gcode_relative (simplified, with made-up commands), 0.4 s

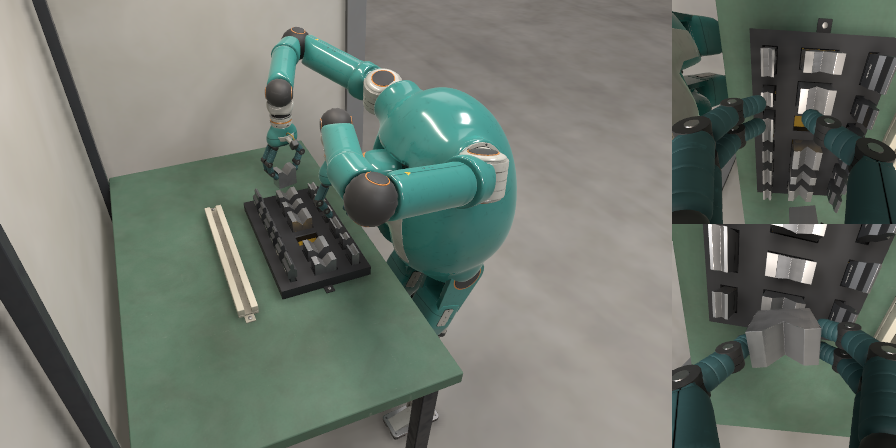R 329 -249 144, 1 -1 -100, 97 23 1, 51, tips 0 -34 145, 12 34 146, -12 34 147. L 274 30 175, -2 0 -100, 100 0 -2, 32, tips 0 25 145, 12 -24 147, -12 -24 147. Base. Camera 649 959 926, -29 -73 -62, -93 37 -1

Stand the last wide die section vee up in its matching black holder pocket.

T1 G91 G1 X-0.9 Y97.8 Z-0.5 A0.6 B0.1 C-6.9 S36.4
T2 G91 G1 X10.5 Y59.1 Z0.3 A0.0 B-0.3 C0.0 S31.9
